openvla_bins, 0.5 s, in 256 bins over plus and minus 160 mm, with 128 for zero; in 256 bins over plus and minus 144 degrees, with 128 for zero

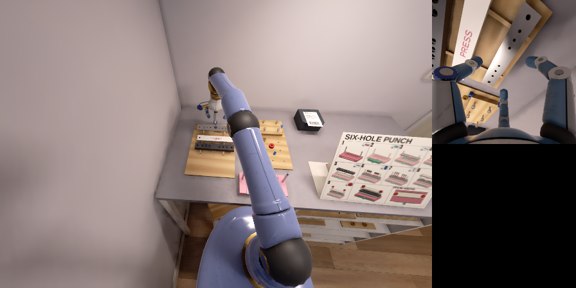R 2 -134 896, 0 62 79, 8 -78 62, 84, tips 0 -50 147, 43 25 147, -43 25 147. Base. Head 5 52. Camera 703, 0 -62 -78

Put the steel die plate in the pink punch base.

124 136 138 128 128 128 152 128 128 128 128 128 128 128 128 128 128 128 128 128 128
